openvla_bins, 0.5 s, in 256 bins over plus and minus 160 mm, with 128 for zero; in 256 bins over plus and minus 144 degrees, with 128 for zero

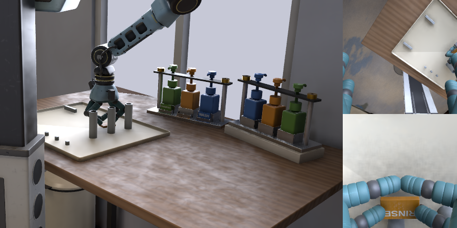R -212 34 1515, -6 96 28, 80 -13 59, 0, tips 19 -6 108, 19 7 109, -19 24 109, -19 -24 109. L -473 -443 1531, -6 96 27, 99 8 -7, 112, tips 19 66 131, 19 -66 131, -19 -66 131, -19 66 131. Base. Camera 478, 6 -96 -28

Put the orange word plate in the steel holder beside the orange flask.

96 109 163 128 126 127 0 128 128 128 128 128 128 128 128 128 128 128 128 128 128 128 128 128 128 255 128 128 128 128 128 128 128 128 128 128 128 128 128 128 128
